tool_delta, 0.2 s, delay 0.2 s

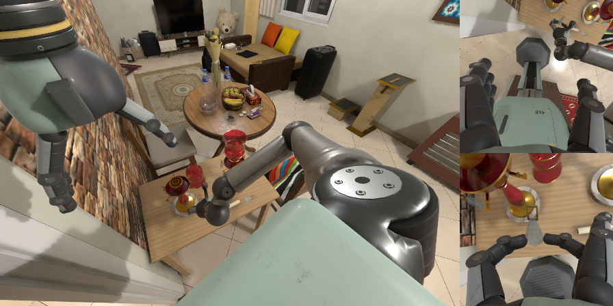R -118 695 326, -35 80 48, 90 14 41, 22, tips 0 -22 129, 23 91 139, 0 17 130, -23 90 139. L -156 191 156, 0 100 0, 78 0 63, 126, tips 0 76 145, 23 -74 147, 0 -74 147, -23 -74 147. Base. Camera 862, 0 74 67, 100 0 0

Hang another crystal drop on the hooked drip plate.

R515432498505500486485t500502499i500505496m500497499r500499500 L500500500 B500500500
